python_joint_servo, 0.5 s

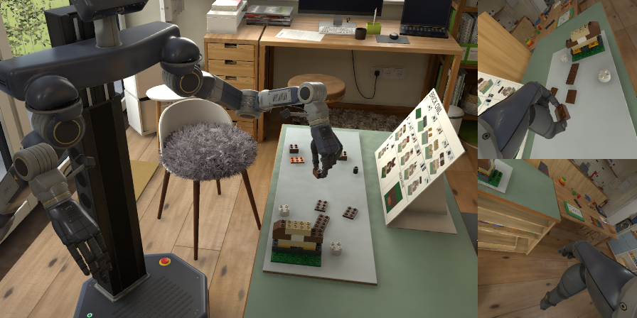R joints 99 47 -63 135 60 -100 11, 335 -329 895, 0 0 -100, 100 1 0, 96, tips 15 -12 123, 21 106 124, 4 106 125, -13 107 122, -28 104 102. L joints 72 60 -63 89 72 -80 -24, 506 358 854, 0 0 -100, -87 49 1, 15, tips 15 -24 124, 16 -65 125, 7 -44 64, -10 -41 57, -22 -41 52. Torso joints 473. Base. Camera 1083 -692 1601, -56 65 -51, 76 65 0
right.servo_j([1.727, 0.816, -1.093, 2.350, 1.039, -1.744, 0.184])
right.gripper.move(0.096)
right.move_thumb(0.015, -0.012, 0.123)
right.move_index(0.021, 0.106, 0.124)
right.move_middle(0.004, 0.106, 0.125)
right.move_ring(-0.013, 0.107, 0.122)
right.move_little(-0.028, 0.104, 0.102)
left.servo_j([1.250, 1.045, -1.094, 1.561, 1.254, -1.388, -0.420])
left.gripper.move(0.015)
left.move_thumb(0.015, -0.024, 0.124)
left.move_index(0.016, -0.065, 0.125)
left.move_middle(0.007, -0.044, 0.064)
left.move_ring(-0.010, -0.041, 0.057)
left.move_little(-0.022, -0.041, 0.052)
torso.move(0.473)
base.move(0.000, 0.000, 0.000)

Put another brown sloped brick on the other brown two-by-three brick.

right.servo_j([1.726, 0.819, -1.089, 2.351, 1.043, -1.745, 0.186])
left.servo_j([0.843, 1.197, -1.068, 1.347, 1.352, -1.359, -0.471])
left.gripper.move(0.000)
left.move_thumb(0.017, -0.041, 0.120)
left.move_index(0.018, -0.049, 0.120)
left.move_middle(0.007, -0.045, 0.063)
left.move_ring(-0.010, -0.043, 0.056)
left.move_little(-0.021, -0.041, 0.051)
